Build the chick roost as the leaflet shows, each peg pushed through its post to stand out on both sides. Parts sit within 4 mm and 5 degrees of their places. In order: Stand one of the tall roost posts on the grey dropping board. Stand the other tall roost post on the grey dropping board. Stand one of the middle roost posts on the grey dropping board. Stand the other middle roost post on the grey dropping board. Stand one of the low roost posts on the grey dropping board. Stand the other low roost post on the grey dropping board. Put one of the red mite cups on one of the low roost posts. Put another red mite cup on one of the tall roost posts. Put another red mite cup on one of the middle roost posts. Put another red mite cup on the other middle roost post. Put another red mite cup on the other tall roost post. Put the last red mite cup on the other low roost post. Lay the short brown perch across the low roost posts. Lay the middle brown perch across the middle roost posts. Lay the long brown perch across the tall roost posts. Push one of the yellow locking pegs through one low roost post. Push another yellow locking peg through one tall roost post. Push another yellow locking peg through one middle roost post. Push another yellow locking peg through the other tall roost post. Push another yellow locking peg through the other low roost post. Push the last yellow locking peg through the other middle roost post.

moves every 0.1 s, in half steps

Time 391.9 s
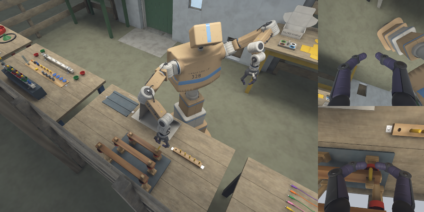C552 R488802402490599498583507444017t500483630i500516631e467708443 L653747499505600500401505512020t500519646i500482647e678666546

hold
Ri500495500
Rt500503501i500495500
Rt500503501i500495500
Rt500503500i500495500
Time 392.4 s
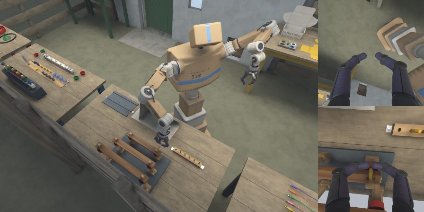C552 R488802402490599498583507444002t500489630i500508631e467708443 L653747499505600499401505512020t500519646i500482647e678666546

Rt500504500i500495500
Rt500504500
R499496499t500504500
R493496490t500501499i500497498
R487496485t500502498i500495497
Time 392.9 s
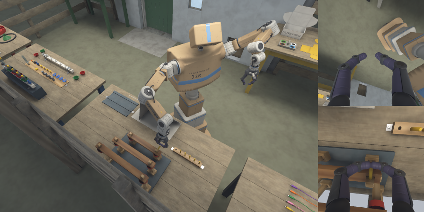C552 R487802401490599498583507444000t500492631i500506631e467708443 L653747499505600499401505512020t500519646i500482647e678666546

R487496485
R490496488
R494496492t500503498i500494497
R498496496
R500496500
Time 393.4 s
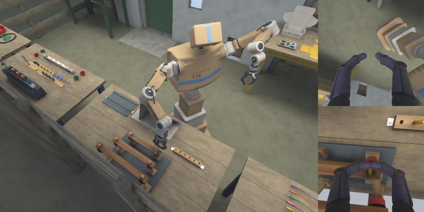C552 R485802397490599498583507444000t500492630i500505631e469709442 L653747499505600499401505512020t500519646i500482647e678666546

hold
hold
R503494508
R507490513
R509478514i500494497
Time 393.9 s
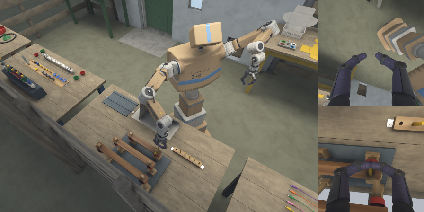C552 R485801399490599498583507444000t500492630i500505631e468708442 L653747499505600500401505512020t500519646i500482647e678666546

R509468511
R506466508
R504474507
R502486504
R502492504
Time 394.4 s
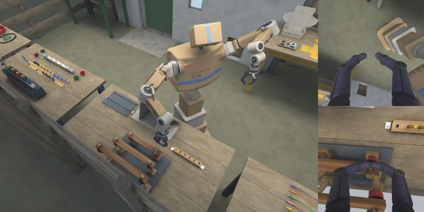C552 R486795400490599498583507444000t500492630i500505631e467706443 L653747499505600499401505512020t500519646i500482647e678666546

Rt500502499i500496498
Rt500501499i500497498
hold
Rt500494506i500504505
Rt500474517i500527517
Rt500449518i500548519
Rt500447510i500561510
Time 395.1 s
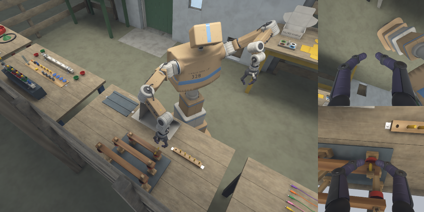C552 R487795400490599498583507444044t500466647i500527647e467706443 L653747499505600500401505512020t500519646i500482647e678666546

Rt500460499i500544500
Ri500524496
Rt500492498i500510497
hold
Rt500499500i500503499
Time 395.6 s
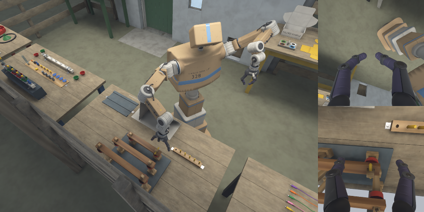C552 R487795400490599498583507444126t500426646i500572647e467706443 L653747499505600499401505512020t500519646i500482647e678666546

R504498504499500499500t500505500i500495500
R526500508494494497500t500512500i500489500
R553502511491488495500i500489500
R580506515486478492500t500509499i500490499e510498495
R592510516483472492500t500507499i500490499
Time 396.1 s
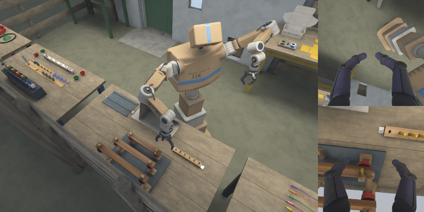C552 R496797401494599491587501451106t500438647i500561647e467706443 L653747499505600500401505512020t500519646i500482647e678666546

R594510515481468493500t500506500i500489500
R589510508481466493500t500506500i500488500
R581510502481464493500t500506500i500488500
R571510498483466495500t500507500i500488500
R562510496483466498500t500508500i500488500
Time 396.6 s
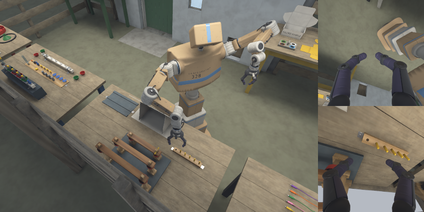C552 R518800401503597475597491479078t500448646i500543647e473707440 L653747499505600500401505512020t500519646i500482647e678666546

R559510493483466498500t500508500i500488500
R556508490483464498500t500508500i500488500e527508489
R551508487483464498500t500508500i500488500e521504492
R545508485484464499500t500508500i500488500
R541508483484464499500t500512500i500489500
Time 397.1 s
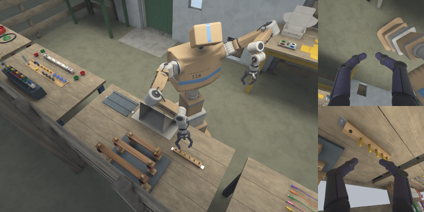C552 R532803397514592464599490512049t500461646i500526647e478709438 L653747499505600499401505512020t500519646i500482647e678666546

R541508481484464499500t500512500i500495500
R536508479484464499500t500512500i500496500
R533508476484464499500t500509500i500499500
R529506475484464499500t500503499i500493498
R528506474484462499500t500505500i500499500e500526500 Le500500497
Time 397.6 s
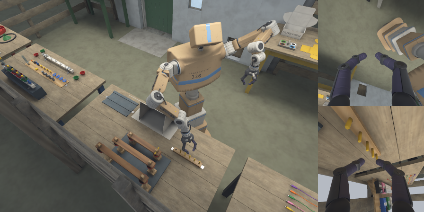C552 R542806391526587459590494544026t500477646i500519646e480713437 L653747499505600499401505512020t500519646i500482647e678666546

R525508474487464499500t500503499i500496499e500528500
R520508473487466499500t500506499i500494498e504520498
R518506475489470497500t500502500i500502500
R514502480490476499500i500504501
R508500486493482499500t500499501
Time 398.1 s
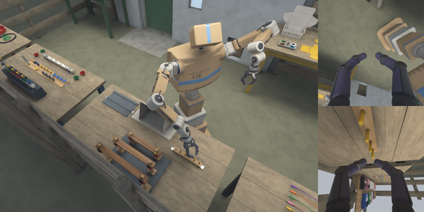C552 R547808383539583459574499567019t500481646i500517646e481717437 L653747499505600499401505512020t500519646i500482647e678666547

R504498493496490499500
hold
hold
hold
R502518504
